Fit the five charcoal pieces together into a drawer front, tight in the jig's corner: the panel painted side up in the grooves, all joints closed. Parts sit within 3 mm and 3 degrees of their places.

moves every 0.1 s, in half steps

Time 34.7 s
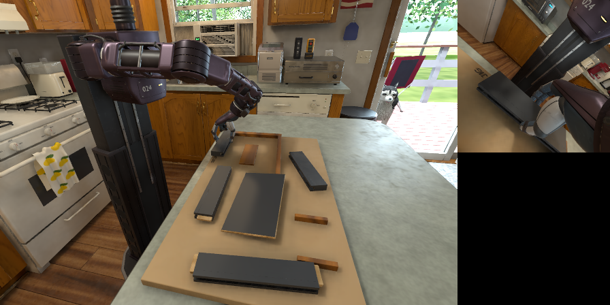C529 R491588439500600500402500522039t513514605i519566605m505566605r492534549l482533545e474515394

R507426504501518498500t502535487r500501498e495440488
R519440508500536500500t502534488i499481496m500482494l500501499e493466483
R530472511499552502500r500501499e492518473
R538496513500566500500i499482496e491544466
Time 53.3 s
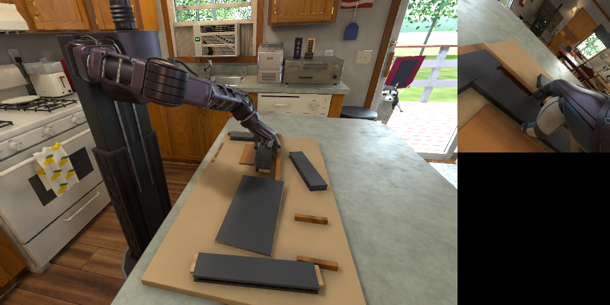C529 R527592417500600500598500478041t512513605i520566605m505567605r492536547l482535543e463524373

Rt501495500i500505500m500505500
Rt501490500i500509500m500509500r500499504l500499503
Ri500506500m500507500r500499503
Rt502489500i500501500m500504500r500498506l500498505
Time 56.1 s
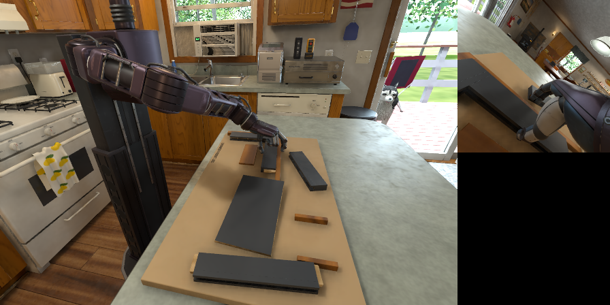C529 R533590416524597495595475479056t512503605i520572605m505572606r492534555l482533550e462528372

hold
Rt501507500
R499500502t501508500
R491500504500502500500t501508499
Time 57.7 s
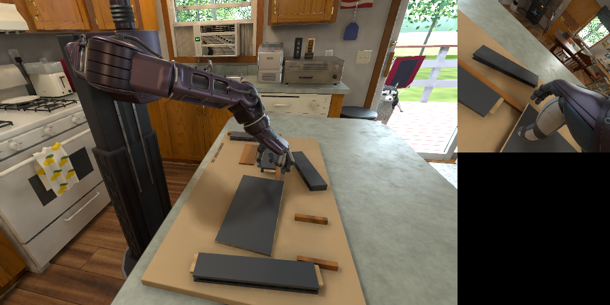C529 R524581372490599503595511471053t513507605i520572605m505572606r492534555l482533550e447513354

R486500384508504527500
R488500394507504526500
R489500410505504521500
R491500436503502515500
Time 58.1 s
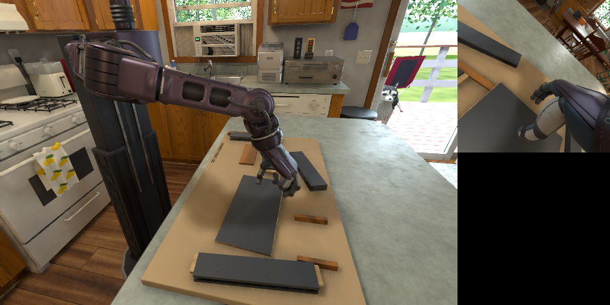C529 R522581352474596509591527470053t513507605i520572605m505572606r492534555l482533550e446515354

R495500459503502511500e511502510
R497498480e510500507
hold
hold
hold
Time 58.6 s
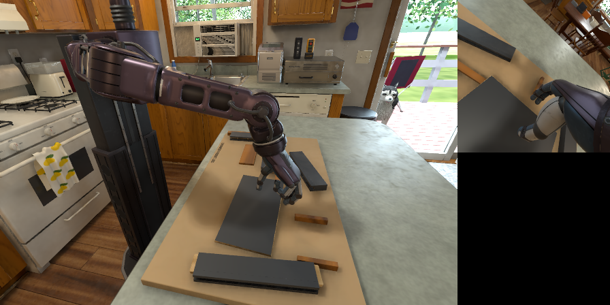C529 R521581348471595510590531470053t513507605i520572605m505572606r492534555l482533550e448515355

R500516504
R499534506
R499542506
R498538504498498499500
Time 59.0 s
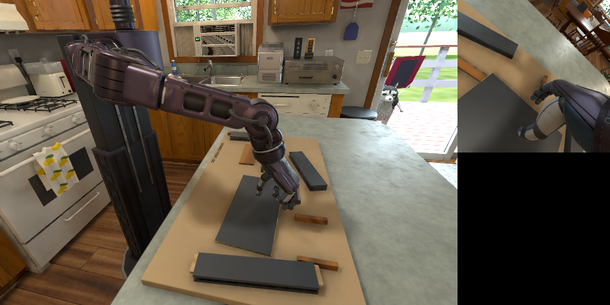C529 R521586348471595510590531470053t513507605i520572605m505572606r492534555l482533550e448519355

R498522504
R498508504
hold
hold
R499500502
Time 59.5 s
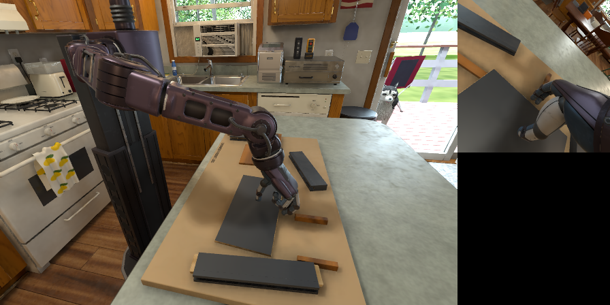C529 R521589348471595509590530470053t513507605i520572605m505572606r492534555l482533550e448520356

R499502502
R499504502
R499506502
R498506504
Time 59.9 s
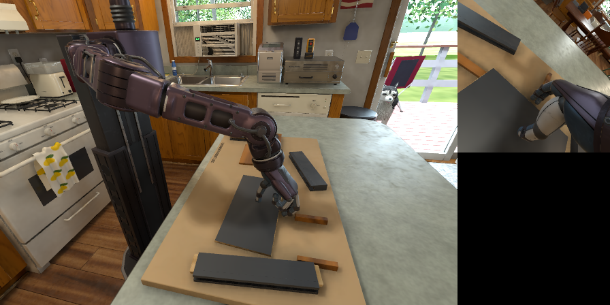C529 R521590348471595509590531470053t513507605i520572605m505572606r492534555l482533550e449521356

R498504504
R498504504
R499504502
R501506503
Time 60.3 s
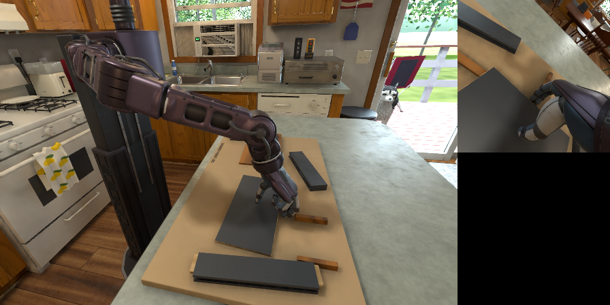C529 R521591348471595509590530470052t513507605i520572605m505572606r492534555l482533550e449521356

R499498502
R498498504
hold
hold
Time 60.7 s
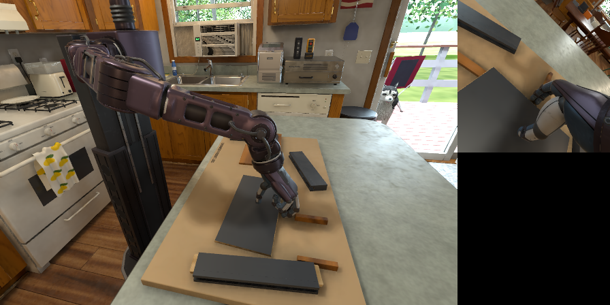C529 R521591348471595509590530470052t513507605i519572605m505572606r492534555l482533550e449521356

hold
hold
R487498507i501500500
R474498511501500503500
R459498514
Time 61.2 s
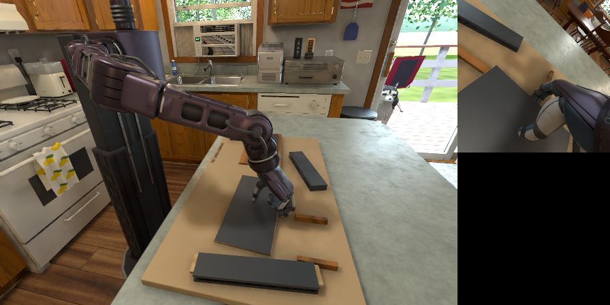C529 R519591349471595509590531470053t513507605i520572605m505572606r492534555l482533550e447521354

R451498520500498500500
R447498519500496500500
R449498520500494500500
R449498520
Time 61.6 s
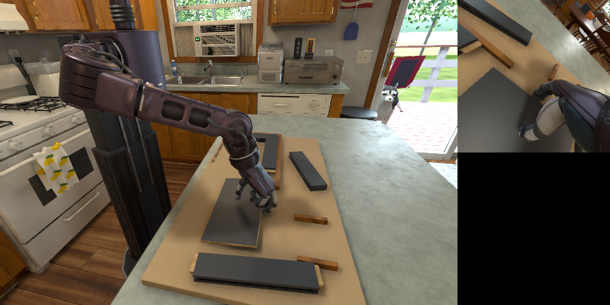C529 R509591352470595509591531472053t513507605i520572605m505572606r492534555l482533550e438518348

R449498520500496500500
R448498518502496501500m500500499e463486480
R448498518502496501500
R448498518499496502500m500499499
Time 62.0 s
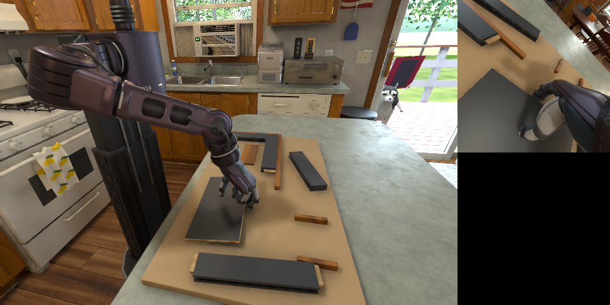C529 R499591355470595508592531475053t513507605i520572605m505573605r492534555l482533550e430515344

R448498518499496502500
R448498518500496500500
R448498518502496501500
R450500517502496501500
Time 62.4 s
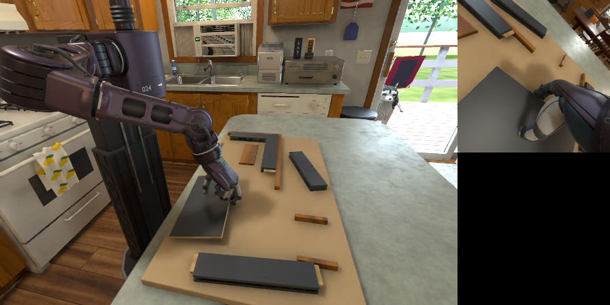C529 R489591358470595507592531477053t513507605i521573605m505572605r492534555l482533550e421515341

R456500515500496500500i499499500m500500501
R472500510
R488498505i499498500
R498498504i500499500
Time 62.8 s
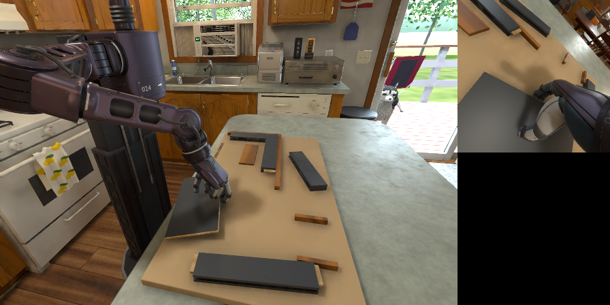C529 R483591360470595507593531479053t513507605i520572605m505572606r492534555l482533550e416515340

hold
hold
R506498501
R512498502
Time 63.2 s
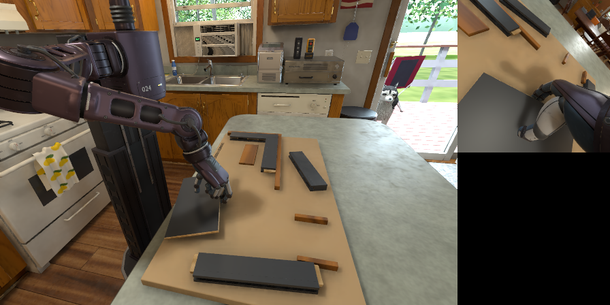C529 R483591360470595507593531479052t513507605i520572605m505572606r492534555l482533550e416515340

R519500503
R518500505
hold
R504498502
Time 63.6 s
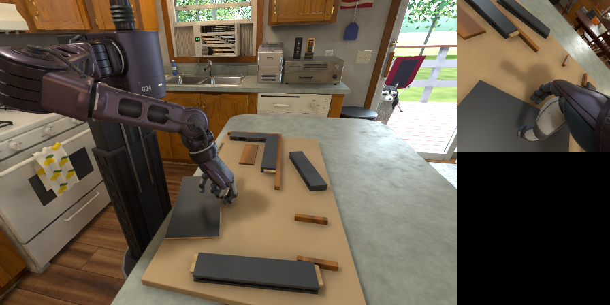C529 R486591360470595507593531479052t513507605i520572605m505572606r492534555l482533550e419515341

hold
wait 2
R501470503
R501442503499496502500t500506500i500494500m500494500e494470499
R496438503500476504500t500503500i500498500m500498499e488464498
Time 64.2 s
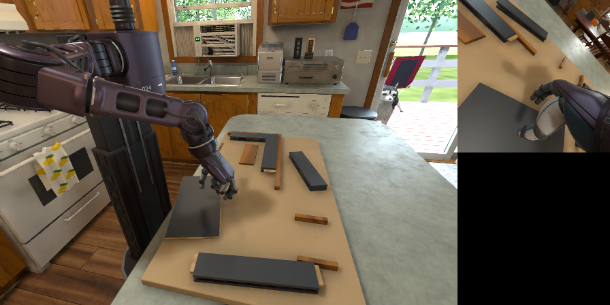C529 R486586360470595506593531480051t513508605i520571605m505571606r492534555l482533550e418513340

R489456503501452507500t501516498i499493499m500492498r500500499l500500499e489472499
R484478505500436509500t500504500i500495500m500495500r500500501l501500500
R482492504500428509500t500504500
R481500506500426509500t499500501i501496501m500496501r500500501l500500501
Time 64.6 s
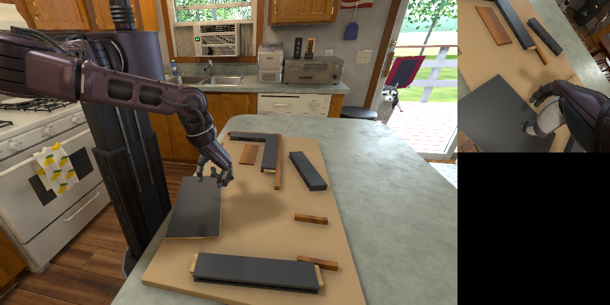C529 R484580360465594496593535510035t513517604i519564605m505564605r492534555l482533550e417509340

R480502508497424510500t500510498i500496499m500496499r500500499l500500499
R478502507495424509500t502524494i499489498m500489497r500500497l500500498
R478502507494424508500t500499500i500499500m500499500r499500500l501500500e508498502
R477502506494426508500i500502501r500500501l500500501
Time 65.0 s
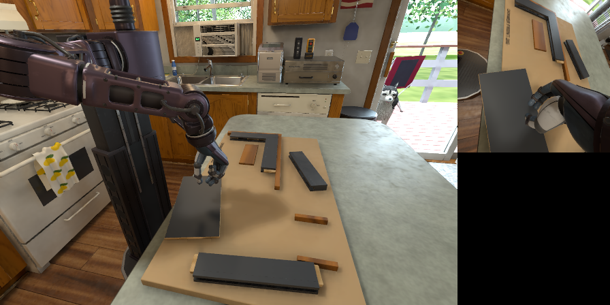C529 R480580360467591476574541553014t514530602i519557604m505557604r492534554l482533549e418510340

R477502506493426505500
R477502506493424505500
R477502506491426504500t500498500
R477502506491426504500e502494501
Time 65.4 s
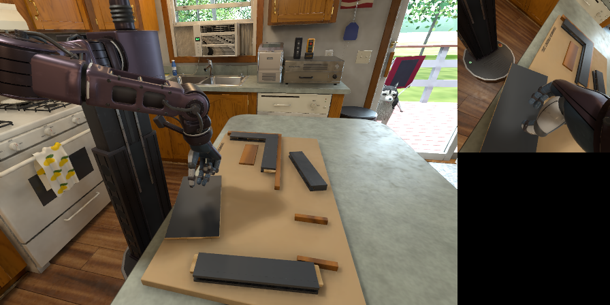C529 R476581360481589457537547580030t513518604i520561606m505561605r492534555l482533550e418510341

R475502505490426502500
R475502505490424502500
R474502502491426500500
R474502502491426500500
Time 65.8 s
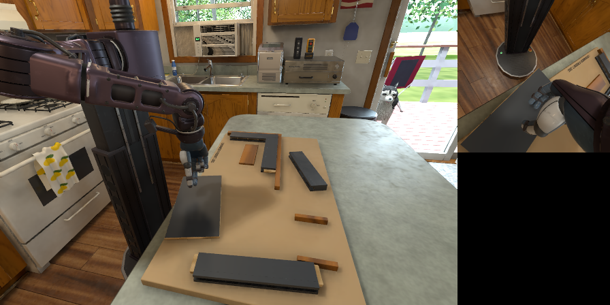C529 R472581360505585448493552585030t513518604i520561606m505561605r492534555l482533550e417510340

R474502502490426497500
R474502502490426497500e475494496
R475502500491426495500
R476502499494426494500
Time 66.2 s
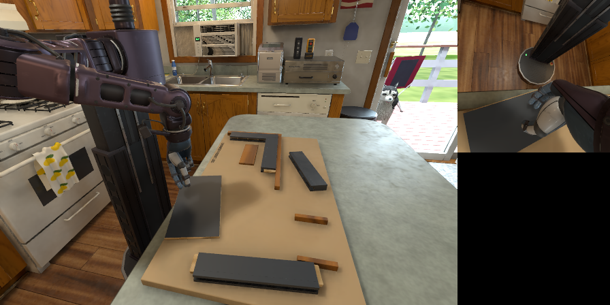C529 R467582360536581454450559564030t513518604i520561606m505561605r492534555l482533550e411509339

R476504499494424494500
R476502499495426493500
R477502497495428493500
R479502498496432491500
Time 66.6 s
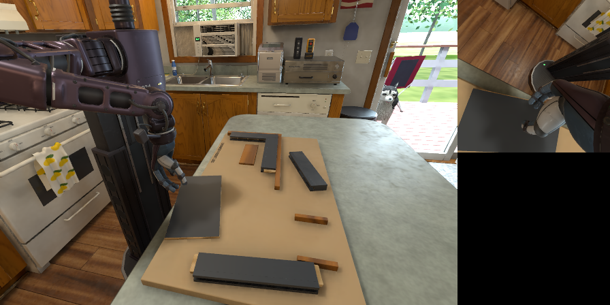C529 R463583360559577476429563530030t513518604i520561606m505561605r492534555l482533550e401511338

R483502498497440494500
R487502500498456495500
R494500499499472497500
R496500500499480497500
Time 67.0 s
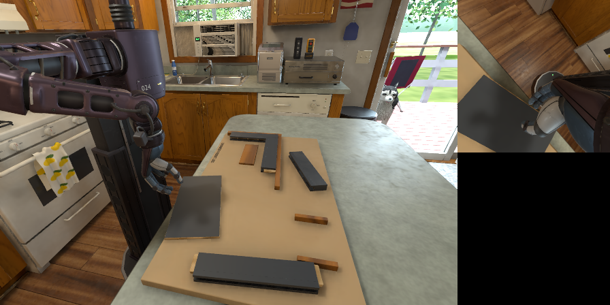C529 R461583360566575496426567505030t513518604i520561606m505561605r492534555l482533550e394512338

R497500501501484498500
R497500501501490498500
R499500502500496500500
hold
